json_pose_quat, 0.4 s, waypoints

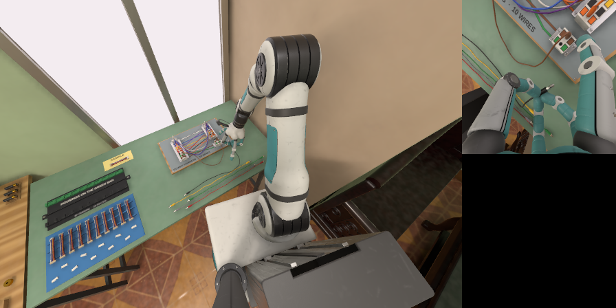R 503 17 92, -4 29 -96, 6 -96 -29, 4, tips 0 -9 132, 93 -30 144, 6 9 133, -6 8 132, -93 -30 143. Base. Camera 7 166 832, 50 -15 -85, -29 -96 0
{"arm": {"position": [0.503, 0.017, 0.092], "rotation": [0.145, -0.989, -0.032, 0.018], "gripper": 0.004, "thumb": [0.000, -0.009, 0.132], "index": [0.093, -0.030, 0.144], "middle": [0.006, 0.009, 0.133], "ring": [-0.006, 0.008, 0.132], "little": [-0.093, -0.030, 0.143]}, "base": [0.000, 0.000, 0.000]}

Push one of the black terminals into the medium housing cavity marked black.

{"arm": {"position": [0.521, 0.058, 0.052], "rotation": [0.163, -0.971, -0.162, 0.068], "gripper": 0.000, "thumb": [0.000, -0.003, 0.127], "index": [0.090, -0.030, 0.144], "middle": [0.002, 0.003, 0.128], "ring": [-0.002, 0.003, 0.127], "little": [-0.089, -0.029, 0.145]}}
